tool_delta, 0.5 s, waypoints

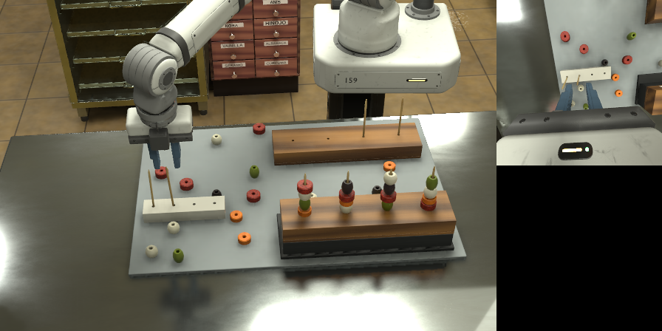R -185 879 1036, 0 99 14, 100 0 3, 26. Camera 1930, -3 65 76, 100 4 0

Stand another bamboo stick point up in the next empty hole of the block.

R490498580497499500489
